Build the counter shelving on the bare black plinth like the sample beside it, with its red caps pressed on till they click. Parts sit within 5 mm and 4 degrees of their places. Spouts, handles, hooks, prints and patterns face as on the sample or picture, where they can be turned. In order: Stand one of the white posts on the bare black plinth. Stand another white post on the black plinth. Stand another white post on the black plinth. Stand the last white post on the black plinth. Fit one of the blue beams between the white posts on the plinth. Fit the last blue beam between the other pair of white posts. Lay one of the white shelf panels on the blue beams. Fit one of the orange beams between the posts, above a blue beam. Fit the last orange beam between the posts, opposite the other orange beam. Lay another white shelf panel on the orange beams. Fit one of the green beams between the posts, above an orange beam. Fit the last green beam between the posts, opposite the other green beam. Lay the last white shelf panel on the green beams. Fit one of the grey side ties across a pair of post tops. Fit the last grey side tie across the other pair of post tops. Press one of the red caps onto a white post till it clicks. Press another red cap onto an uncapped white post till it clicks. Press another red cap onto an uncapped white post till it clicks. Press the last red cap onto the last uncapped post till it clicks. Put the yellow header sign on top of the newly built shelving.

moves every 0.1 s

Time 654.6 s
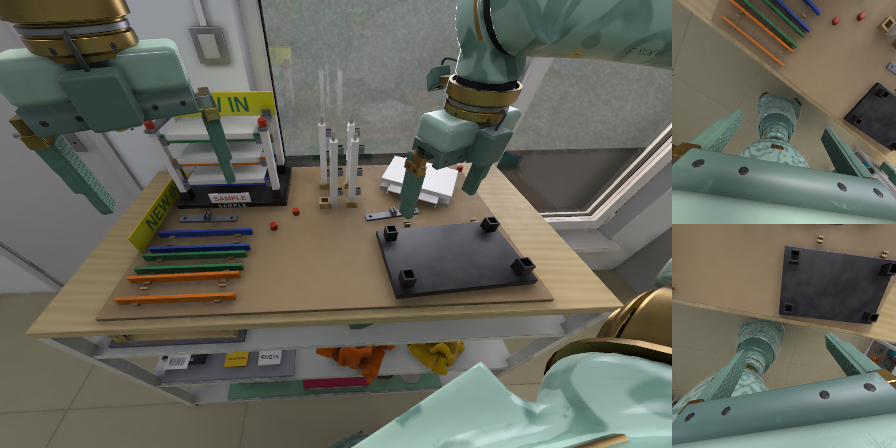C545 R538558321499600501590500544110e609511306 L455541306500600500590500544110e407490251 E474545

hold
R500497499 L500497499
R500491499e500495501 L500491499e503489497
R501483499e501489501 L501483498e505480495
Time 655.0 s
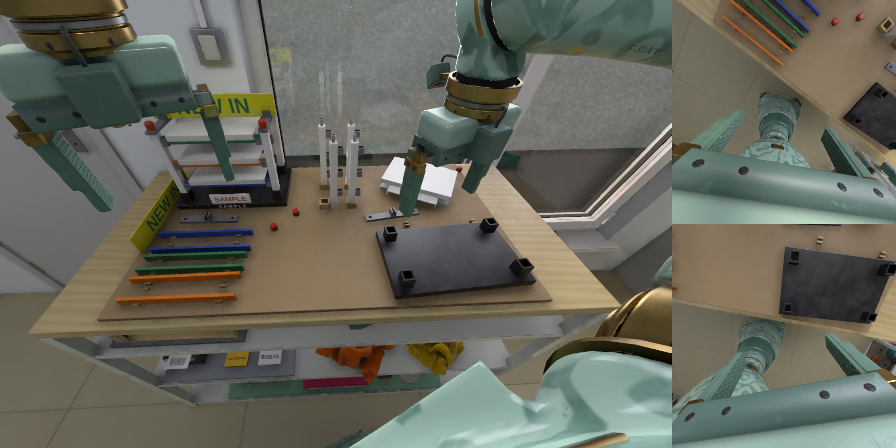C545 R538557321499600501590500544110e608513307 L455541306500600500590500544110e408490251 E474545

R501477498e500483499 L501476498e505476495
R501473498e499480499 L501473499e506476495
R500475500501500500500e499480499 L500475500e505477496
R500477501e500480499 L500477500e504477496
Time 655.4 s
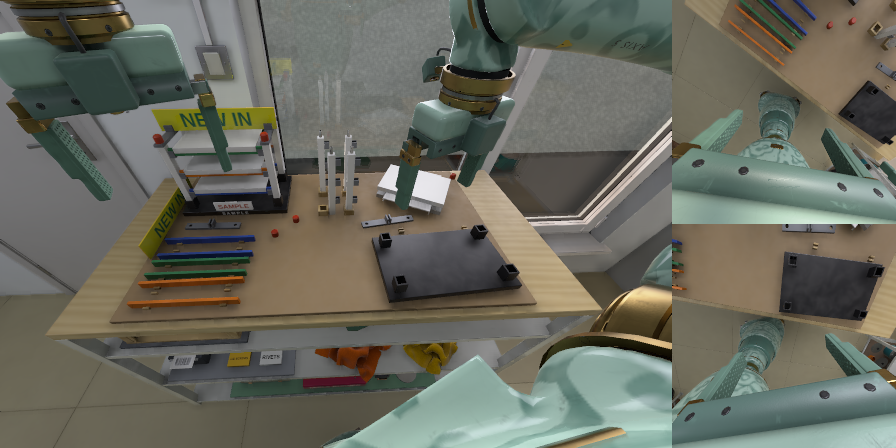C545 R536556324499600501590500544110e607514310 L454540309500600500590500544110e409489252 E474545

R500479500500500500500e499480499 L500479500e503479497
R500478499e499479499 L500478500e503478497
R500478500e499479499 L499478500e503478497
R499479500e499481500 L499479500e502479498
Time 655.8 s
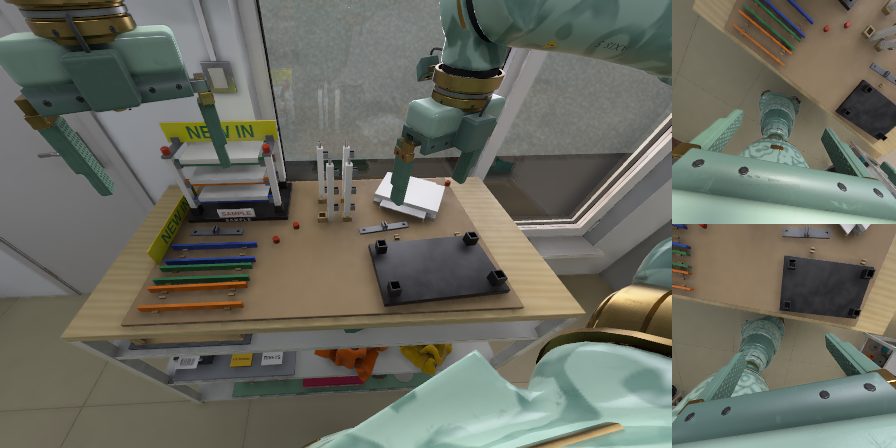C545 R535556327499600501590500544110e605515312 L452540312500600500590500544110e409489253 E474545

R499484500e499484501 L500484500e501482499
R500492500e500491501 L500492500e500489500
Re500499501 L500498500
hold
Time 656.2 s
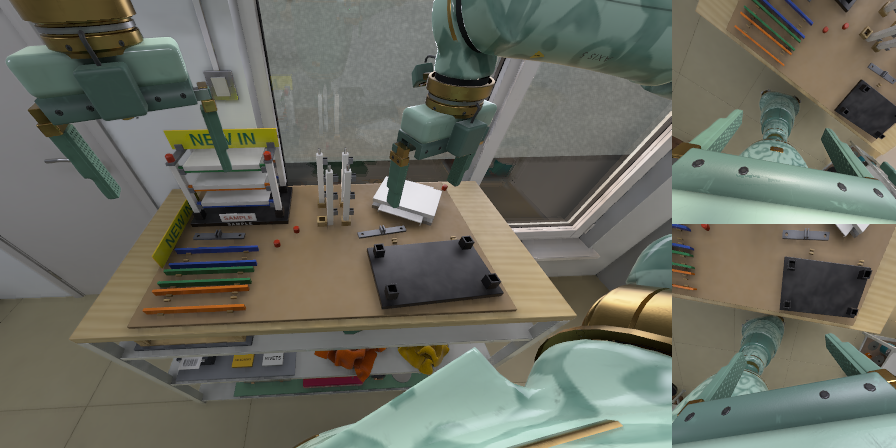C545 R534558328499600501590500544110e605516313 L452542313500600500590500544110e409489254 E474545

hold
hold
hold
B500498496
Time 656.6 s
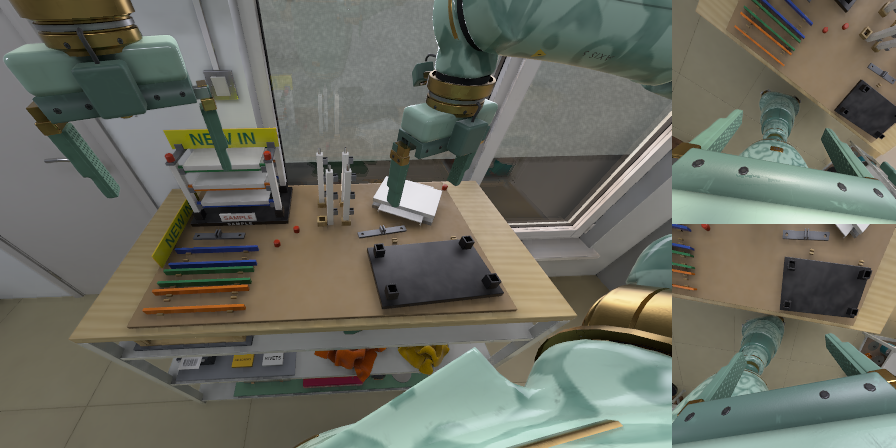C545 R534558328499600501590500544110e605516313 L452542313500600500590500544110e409489254 E474545

R500499500 L500499500 B502492483
B504485466
B505478451
R504501502499500500500 B505473441
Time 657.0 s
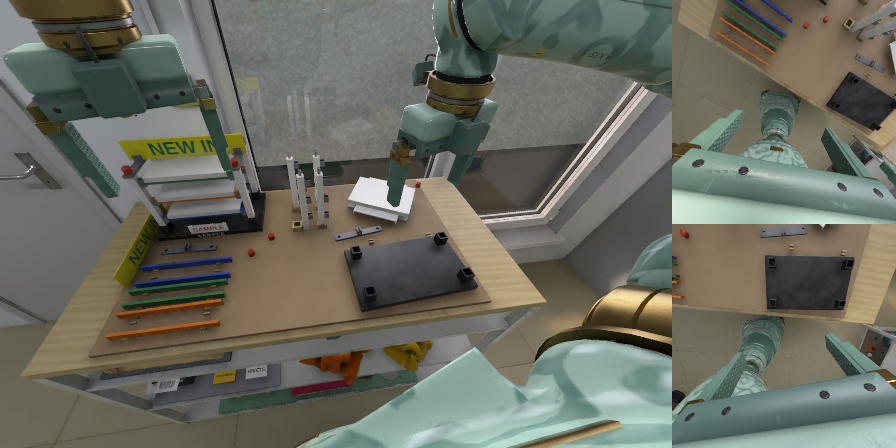C545 R535558328499600501590500544110e602516314 L452542313500600500590499544110e407489251 E474545

B505472437
B505473438
B504476445
B504481459
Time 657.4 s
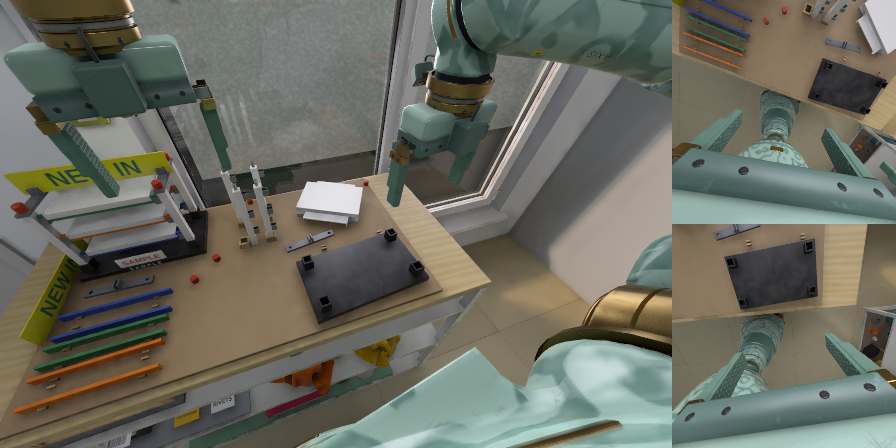C545 R534558328499600500590500544110e604516313 L452542313500600500590500544110e409489254 E474545

B503489475
B502495489
B503494486
B507489471
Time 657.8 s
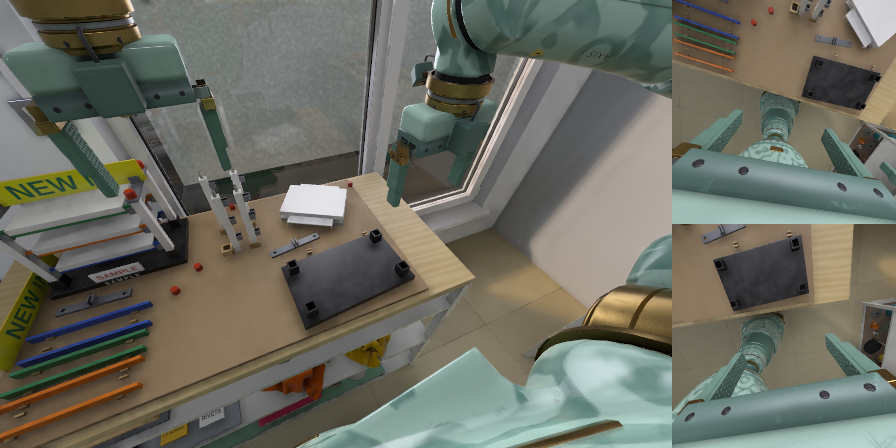C545 R535558328500600501590500544110e605516315 L452542313501600501590499544110e410489253 E474545

B511482453
B514477441
B515475437
B514476438
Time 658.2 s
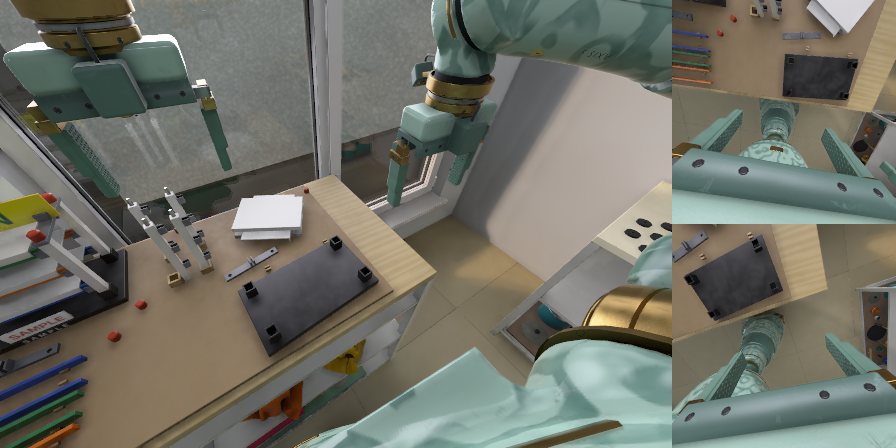C545 R534558328499600500590500544110e601516313 L452542313500600500590500544110e407489249 E474545

B512479445
B510483456
B506490474
B503495488
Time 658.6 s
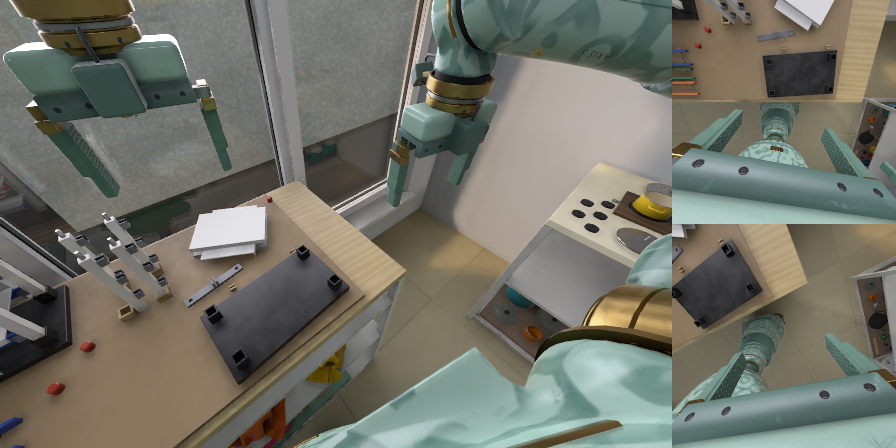C545 R534558328499600500590501544110e604516312 L452542313500600500590500544110e408489253 E474545

B505496487
B510492472
B516487455
B520482443
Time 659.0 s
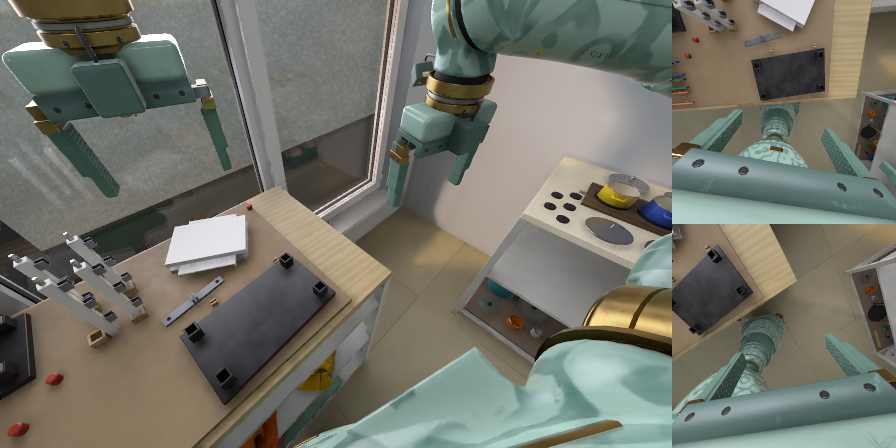C545 R535558328500600501590500544110e606516314 L452542313501600501590499544110e410489255 E474545

B522480438
B522480438
B520484445
B515487457
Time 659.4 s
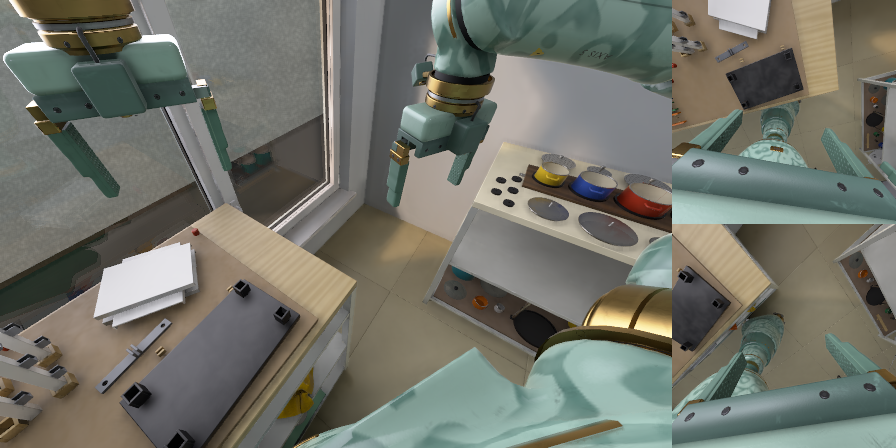C545 R534558328499600500590500544110e603516314 L452542313500600500590500544110e408489251 E474545

B510491472
B504497489
hold
hold
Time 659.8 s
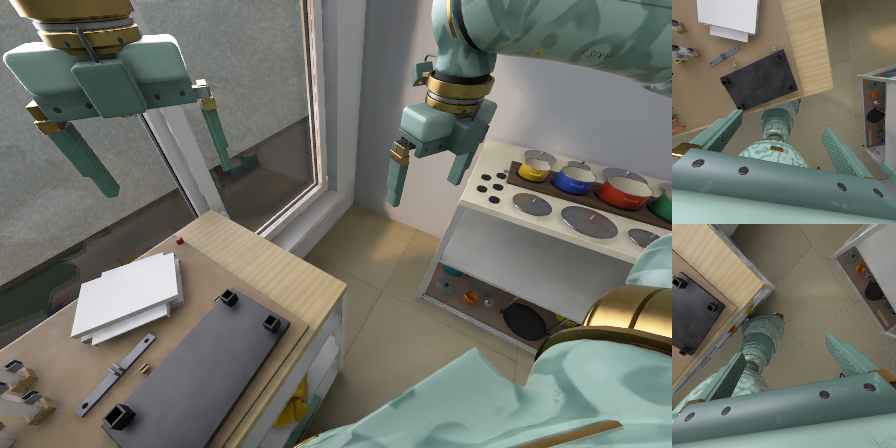C545 R534558328500600500590500544110e605516313 L452542313500600500590500544110e409489254 E474545

hold
hold
hold
hold
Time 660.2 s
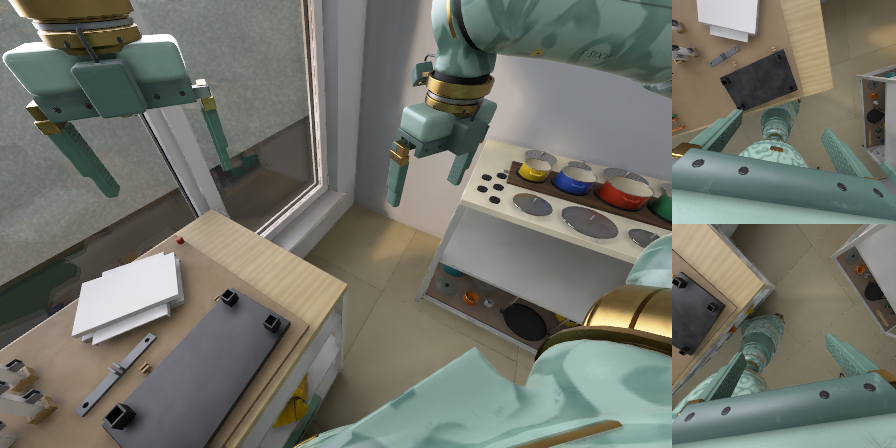C545 R534558328500600500590500544110e604516313 L452542313500600500590500544110e409489254 E474545

hold
L491503497
L481507496
L468511493
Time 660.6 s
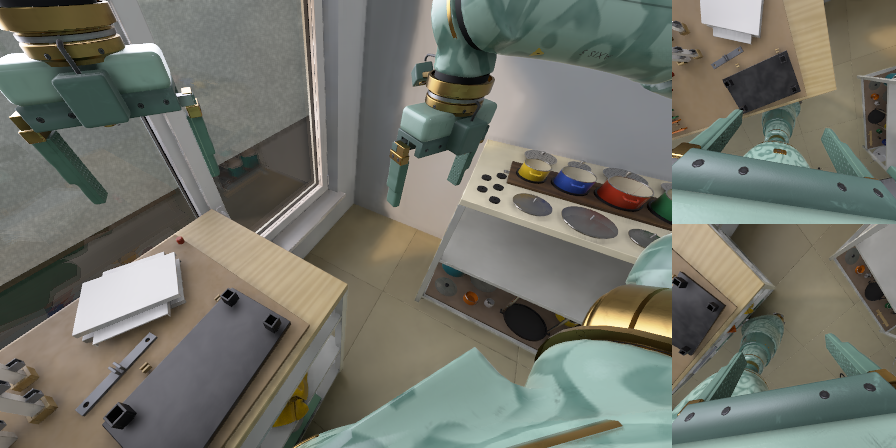C545 R534558328499600500590500544110e604516313 L446544311500600500590500544110e405490252 E474545

L457514490
L451517489
L450518488500500500460
L450517489500501500460
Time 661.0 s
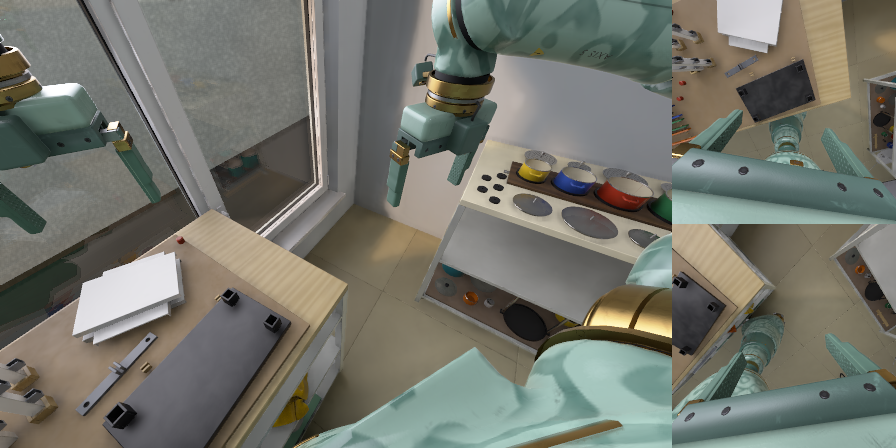C545 R534558328500600500590500544110e605516313 L425551307501600501590499544110e392497244 E474545

L449517489500502500460
L449518488500508500500
L449518488500514501500
L449518489500517501460
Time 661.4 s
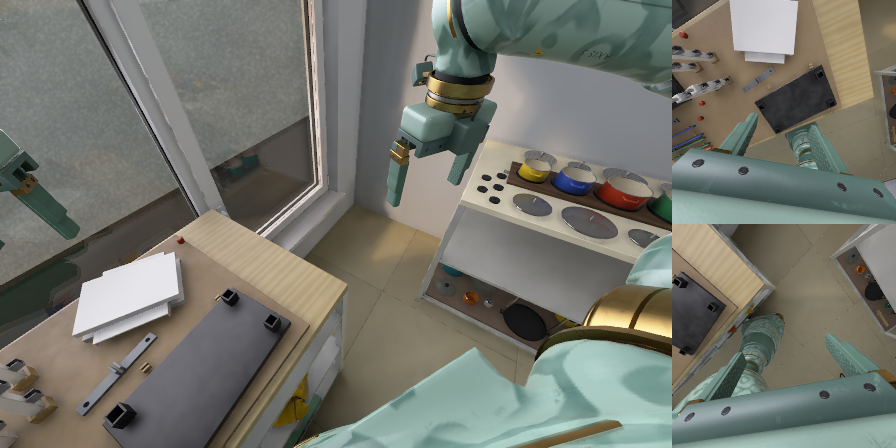C545 R534558328500600500590500544110e605516313 L402560302501600501595499530070e380507234 E474545

L450517490500518501476
L450517490500519500500
L449518489500519500500
L450518489500518501500
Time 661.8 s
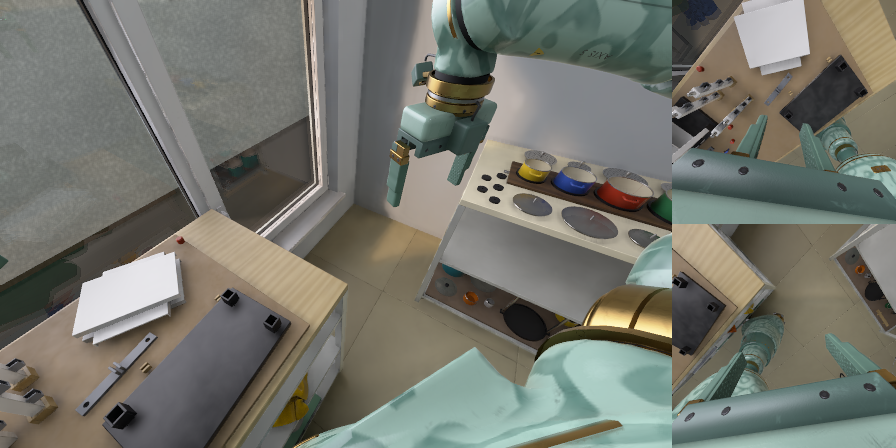C545 R534558328500600500590500544110e605516313 L379568297501600500600499502046e373518226 E474545

L449518489500519501500
L450517490500519501500
L450518490501519501500
L449518490501519501500
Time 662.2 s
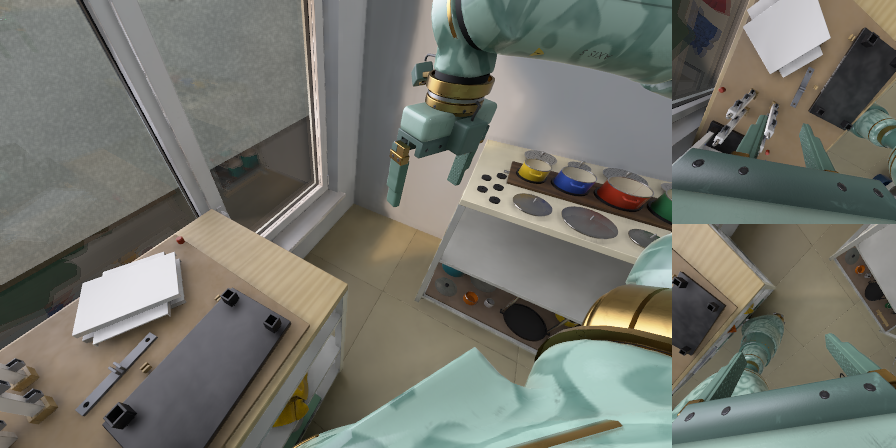C545 R534558328500600500590500544110e605516313 L357576292500600500596500473046e370527221 E474545

L449518490501519501500
L452518490501518501500
L454520491500517501500
L464520494500513501500
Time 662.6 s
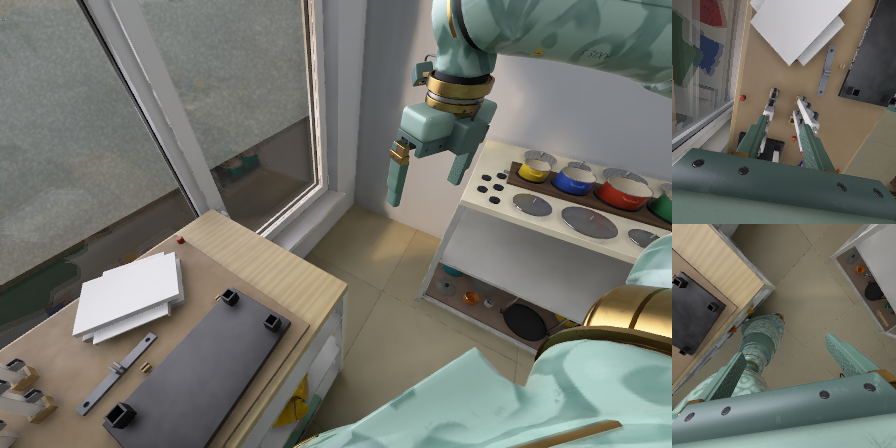C545 R534558328500600501590500544110e605516313 L336585287501600499586499449046e369534223 E474545

L474519496501508501500
L486515499
L493511500
L497509500
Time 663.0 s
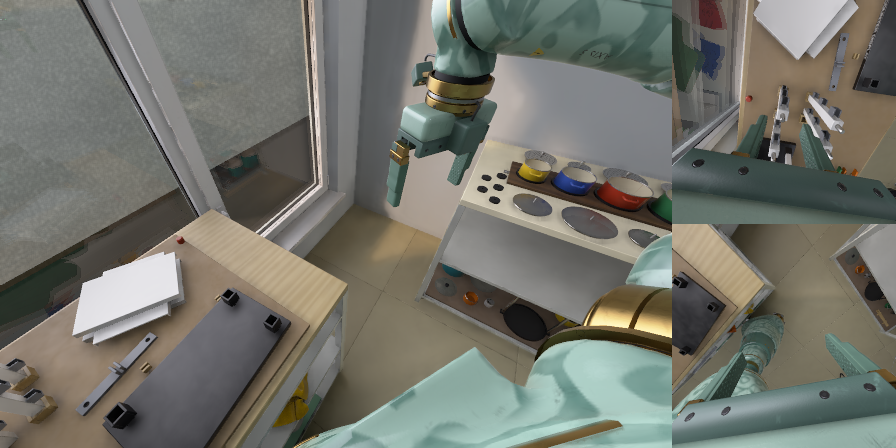C545 R534558328500600501590500544110e605516313 L330592286500600500584500445046e370537225 E474545

L498508500
hold
hold
hold
L500500500
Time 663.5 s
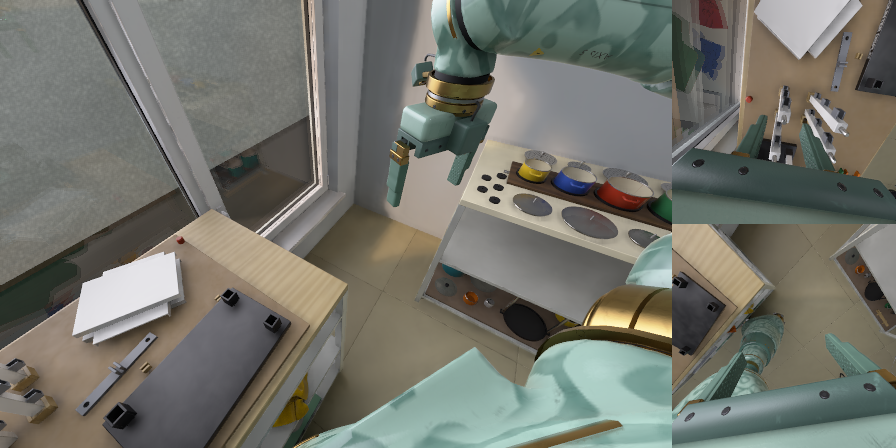C545 R534558328500600500590500544110e605516313 L330593286500600500584500445046e370538225 E474545

L500500500
hold
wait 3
L500505499
L500512499
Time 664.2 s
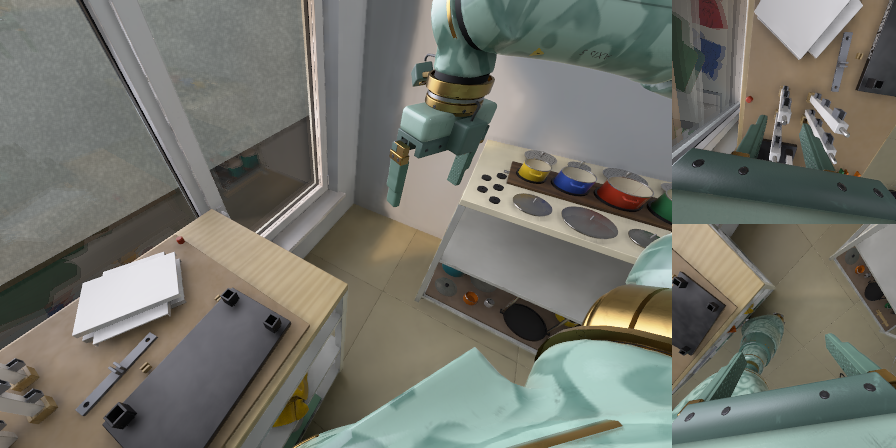C545 R534558328500600500590500544110e605516313 L330594286500600500584500445046e370539225 E474545

L500516499
L499517498499501500500
L499518498
L500517499
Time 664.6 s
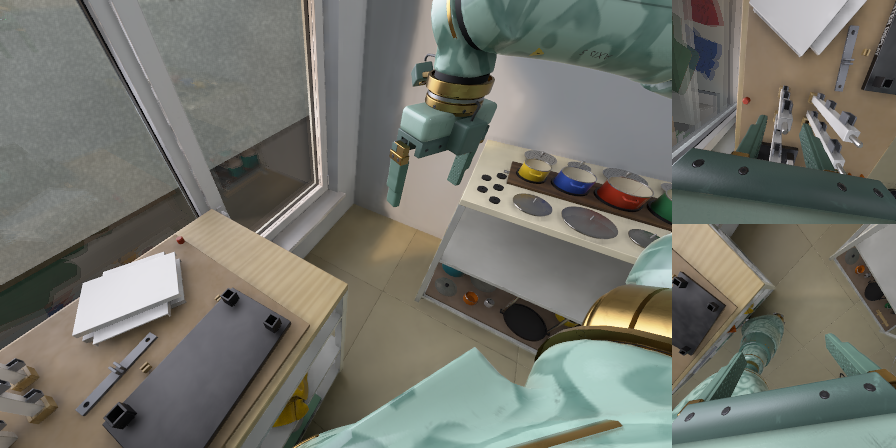C545 R534558328500600500590500544110e605516313 L330601285500600499583499444046e370542226 E474545

L500515499
L500513499
L500511499e500501501
L500509499
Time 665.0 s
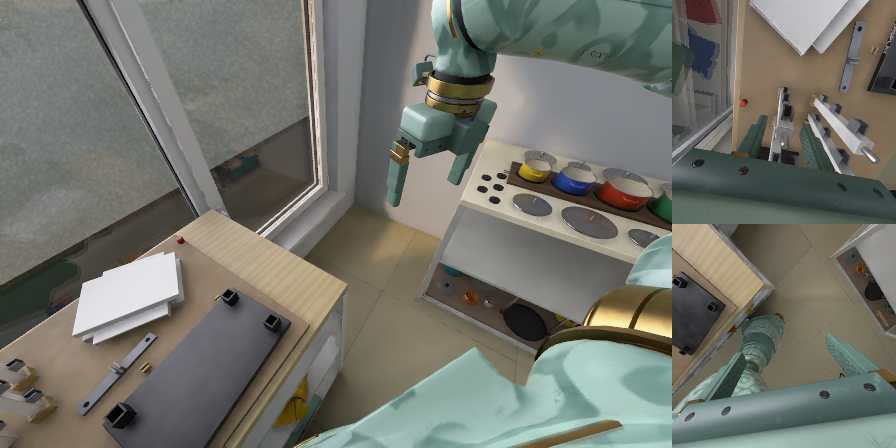C545 R534558328500600500590500544110e605516313 L330608285500600499583499444046e370544226 E474545

hold
hold
hold
L500500500500500500460
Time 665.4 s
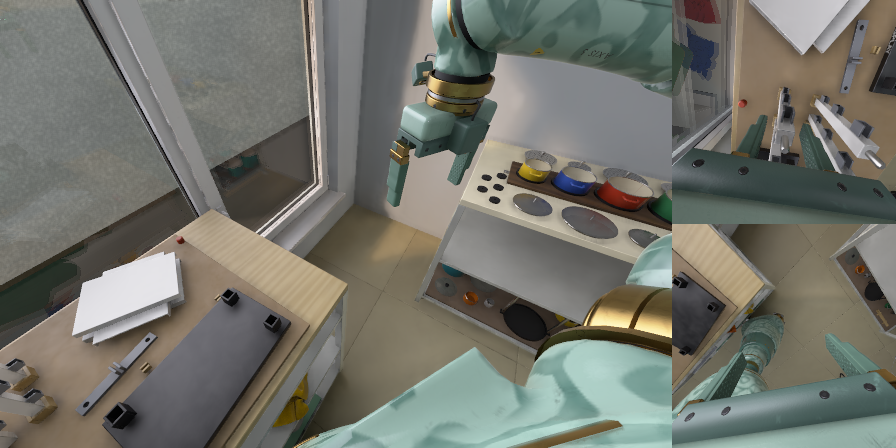C545 R534558328500600500590500544110e605516313 L329609285500600499583500444046e370544226 E474545

L500500500500500500460
L501500500500500500460
hold
hold
hold
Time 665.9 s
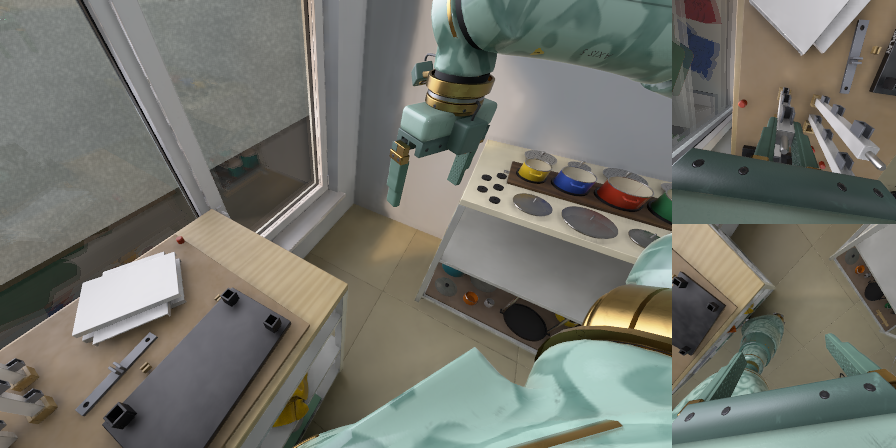C545 R534558328500600500590500544110e605516313 L330609285500600499583500444019e370544226 E474545

L500491499
L500482499
L500476500
L501472500
